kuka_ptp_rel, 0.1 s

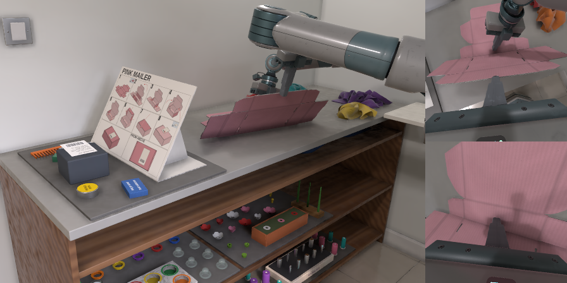R joints 81 21 -92 54 -75 69 -127, 778 -115 859, 1 37 -93, -41 -85 -34, 0. L joints 101 14 -95 99 -96 79 -117, 629 -45 1033, 28 -11 -95, -39 -92 -1, 0. Torso joints 700. Base. Camera -78 1256 1381, 58 -73 -35, -78 -63 2

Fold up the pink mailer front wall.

R: PTP_REL {A1 0.04, A2 0.03, A3 -0.02, A4 0.12, A5 -0.03, A6 -0.02, A7 0.10}
L: PTP_REL {A1 -0.13, A2 1.60, A3 -0.46, A4 4.43, A5 -1.73, A6 -1.16, A7 3.06}
